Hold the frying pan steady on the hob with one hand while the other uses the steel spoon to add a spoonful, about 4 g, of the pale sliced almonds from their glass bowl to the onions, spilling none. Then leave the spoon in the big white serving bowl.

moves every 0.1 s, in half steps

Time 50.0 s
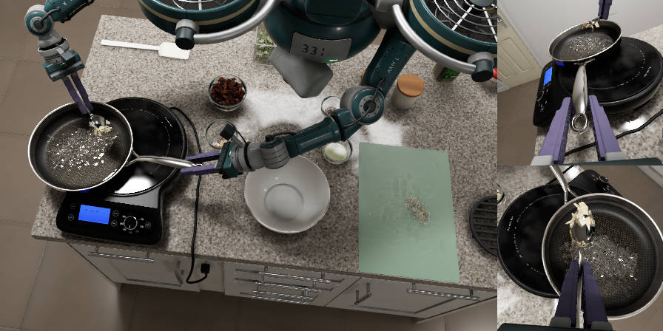C565 R408750406527585455419494441006e440682454 L471752369414551509521520596025e571711388

hold
R498500499
hold
hold
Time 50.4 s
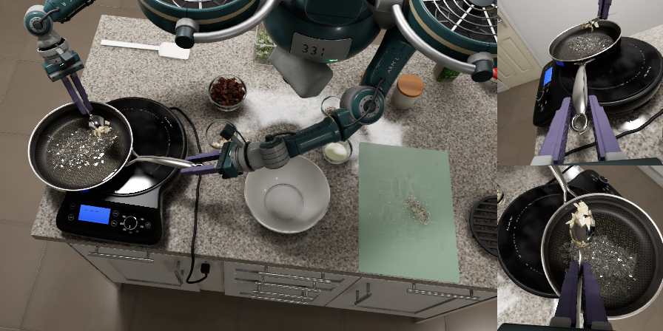C565 R407750405527585455420494441006e440682453 L471752369414551509521520596025e571711388

hold
R494500501503500502500
R489500502507502504500
R479498503512500510500
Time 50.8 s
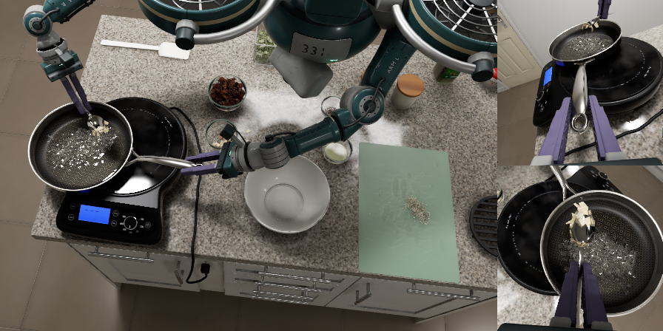C565 R407751406526586457419495441006e440682453 L471752369414551509521520596025e571711388

R471498505517500514500
R460498508524500518500
R454498509529500521500
R450496508532500525500
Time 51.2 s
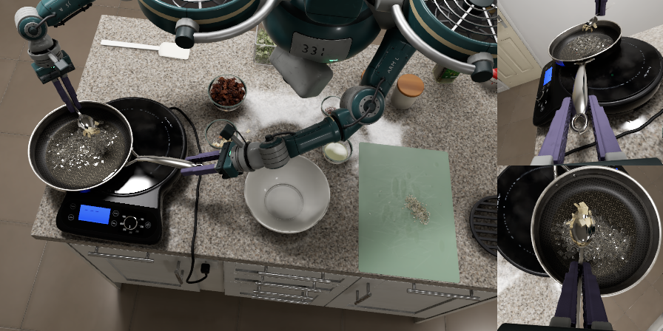C565 R399750407514595472420494440006e439682449 L471752369414551509521520596025e571711388

R449494506533500526500
R453494503533500526500
R458494502535500527500
R468492501535500527500
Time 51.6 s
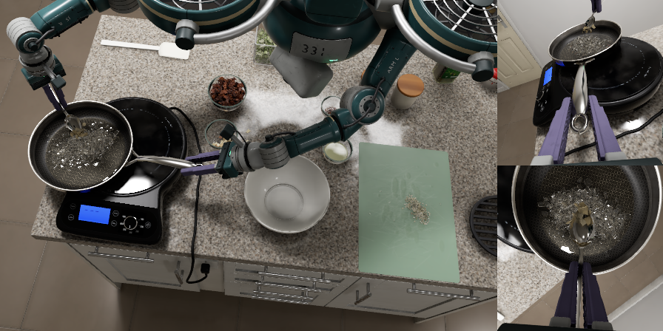C565 R390749408497600494421494439006e439683441 L471752369414551509521520596025e571711388

R479488499535502527500
R492484495533502526500
R499482494534502524500
R505482492534504524500
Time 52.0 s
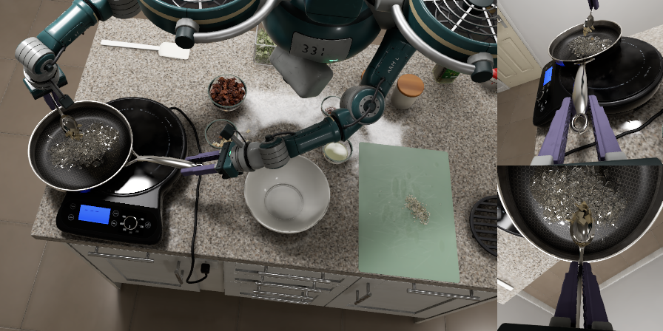C565 R389747407482597513422494438006e439684438 L471752369414551509521520596025e571711388

R508482491534504524500
R510482488534504524500
R511484486534504524500
R514484483536504525500
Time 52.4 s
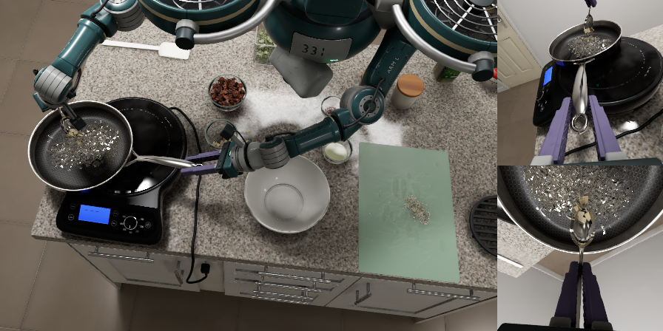C565 R391743405467588535421495439006e441685430 L471752369414551509521520596025e571711388

R515486481535504523500
R516486479535504523500
R516488479534504521500
R515490481530502519500
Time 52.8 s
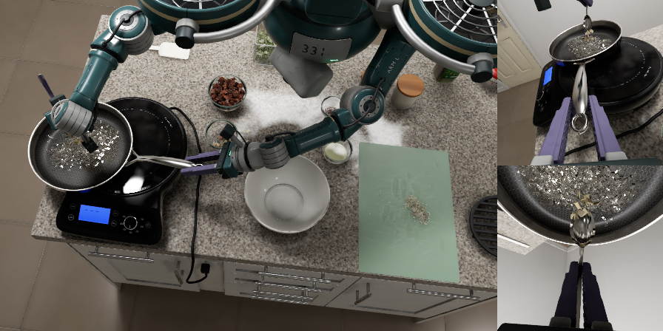C565 R394741401455569557420496440006e446688417 L471752369414551509521520596025e571711388

R511492483524502515500
R508496488517502511500
R505496492512500508500
hold
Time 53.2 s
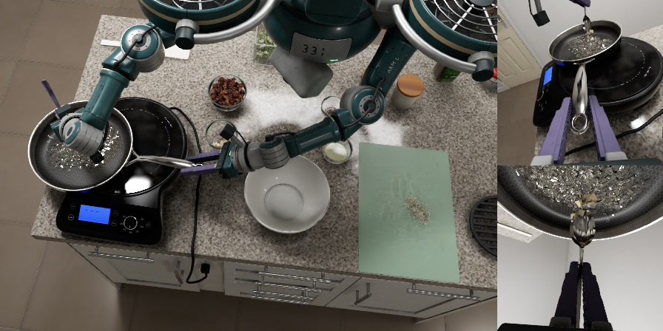C565 R396740399450559564420497440006e452691408 L471752369414551509521520596025e571711389

hold
hold
hold
hold
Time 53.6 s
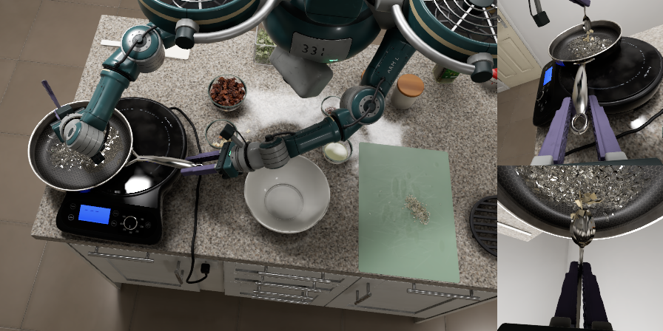C565 R396740399450559564420497440006e452692408 L471752369414551509521520596025e571711388

hold
hold
E500499
E500486
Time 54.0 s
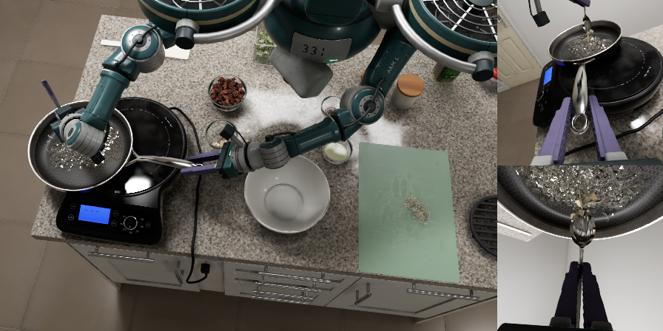C565 R396740399450559564420497440006e452692408 L471752369414551509521520596025e571711388

E500463
E500440
E500433
E500448
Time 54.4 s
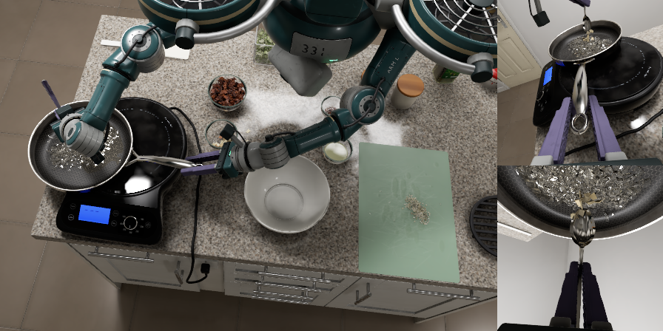C565 R396740399450559564420497440006e452692408 L471752369414551509521520596025e571711388

hold
hold
hold
hold
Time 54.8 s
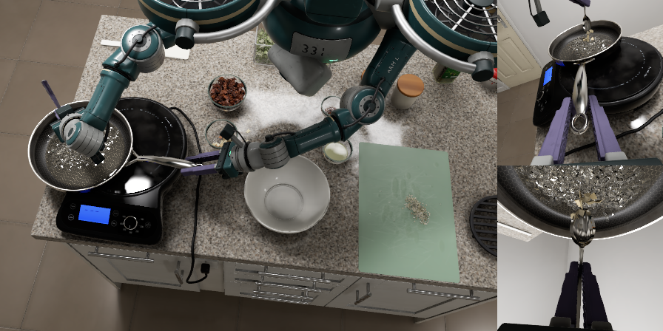C565 R396740399450559564420497440006e452692408 L471752369414551509521520596025e571711388

hold
hold
R500506500
R499514502
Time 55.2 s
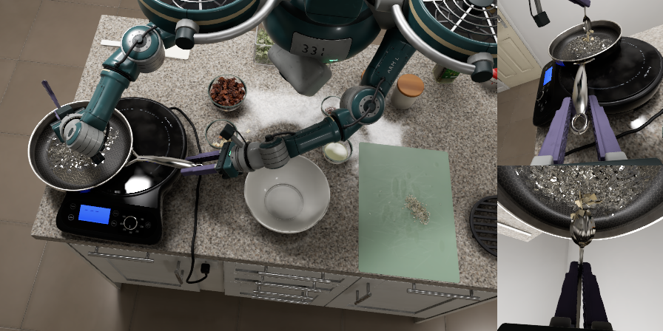C565 R396740399450559564420497440006e452692408 L471752369414551509521520596025e571711388

R498522503
R496526502
R495526504
R494522510
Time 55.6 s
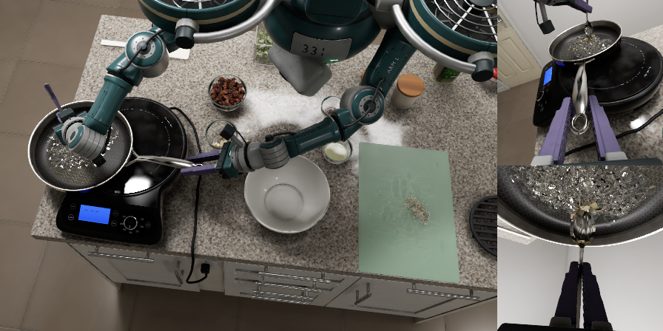C565 R395745400450559564420497441006e454694406 L471752369414551509521520596025e571711389

R491514518
R488506523
R487500527
R487494527
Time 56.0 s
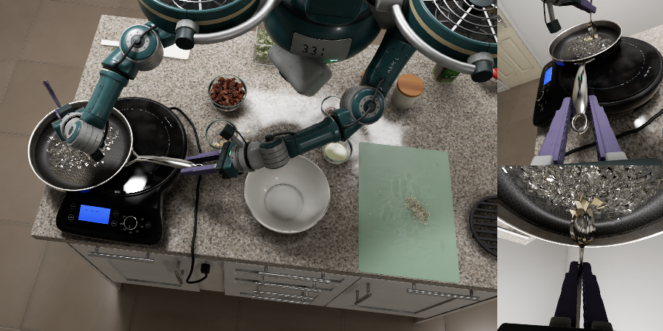C565 R393746405450559564420497440006e451694411 L471752369414551509521520596025e571711388

R492482521
R495470511
R498466506
R499470502
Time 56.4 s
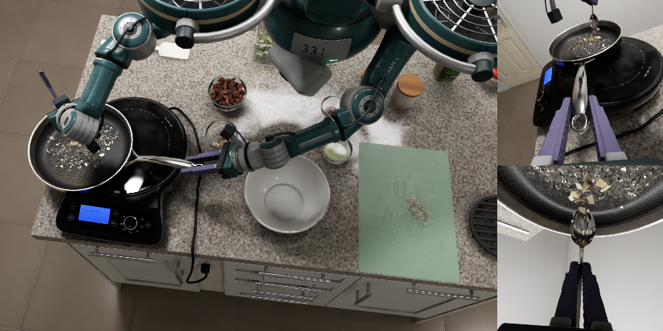C565 R392741407450559564420497440006e447691416 L471752369414551509521520596025e571711388

R500482500
hold
R500498500
hold
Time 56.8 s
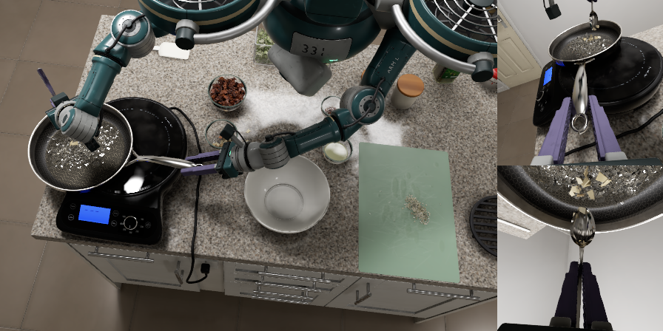C565 R392740407450559564420497440006e447690416 L471752369414551509521520596025e571711388

hold
R502502497494496498500
R505504492488490497500
R509508489480484494500
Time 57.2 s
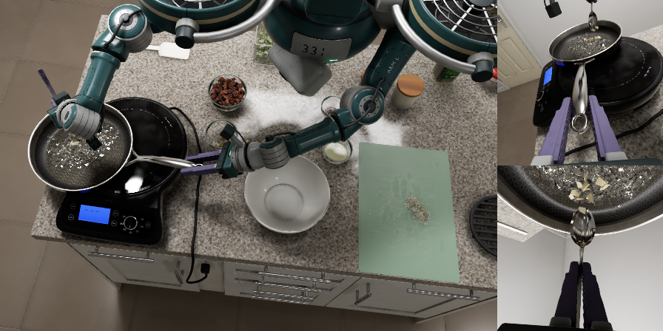C565 R393740406448562559422495437006e445689419 L471752369414551509521520596025e571711388

R512510484474480493500
R515512484470476491500
R514514483470476491500
R514516483470476491500
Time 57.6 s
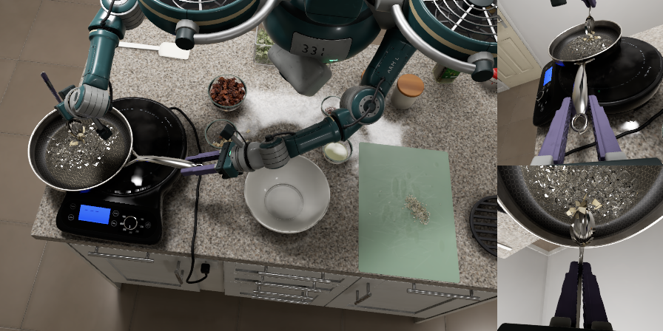C565 R395742403445574538432486428006e440686432 L471752369414551509521520596025e571711388

R513516480470476491500
R512516477470474491500
R513516475470476491500
R512518477472478492500
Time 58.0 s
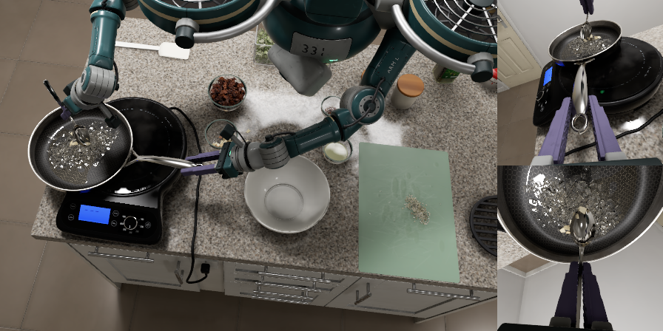C565 R398746399445583513443475421006e439683443 L471752369414551509521520596025e571711388

R510520480474480493500
R508524488480484494500
R504526493486490496500
R504528498491494499500
